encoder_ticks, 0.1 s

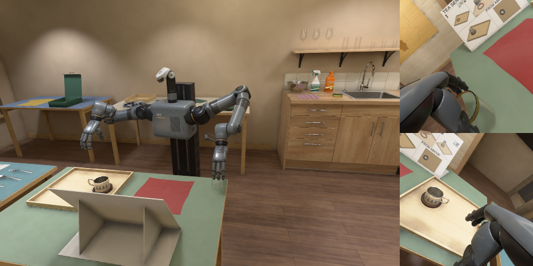R joints 1 77 18 139 69 -87 43, 470 -319 183, -1 -1 -100, 100 1 -1, 96, tips 17 -13 122, 29 106 123, 6 107 125, -18 107 121. L joints 62 133 -81 124 -85 32 -159, 423 419 88, 0 1 -100, -99 -15 0, 91, tips 17 8 123, 28 -98 125, 6 -102 125, -17 -101 121. Torso joints 532. Base. Camera 1426 697 704, -88 -32 -36, -33 94 -3
2065,2924,2253,3627,2838,1062,2538,96,17,-13,122,29,106,123,6,107,125,-18,107,121,2749,3557,1131,3461,1080,2412,241,91,17,8,123,28,-98,125,6,-102,125,-17,-101,121,532,0,0,2048

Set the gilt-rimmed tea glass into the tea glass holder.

2065,2924,2253,3627,2838,1062,2538,96,17,-13,122,29,106,124,6,107,125,-18,106,121,2749,3557,1131,3461,1080,2412,241,82,17,2,123,28,-94,125,6,-99,125,-18,-98,121,532,0,0,2048
